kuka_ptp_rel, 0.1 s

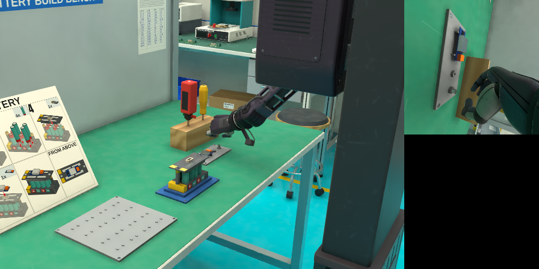R joints 29 57 -78 67 -49 -27 76, 484 -445 49, 41 -64 -65, 84 54 0, 8, tips 14 25 91, 15 54 92, 6 37 62, -8 34 55, -18 33 50. Torso joints 833. Base. Camera -261 820 605, 51 -79 -35, -83 -55 3

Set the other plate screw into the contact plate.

PTP_REL {A1 -0.39, A2 -0.97, A3 0.42, A4 -1.63, A5 -1.69, A6 0.37, A7 1.41}
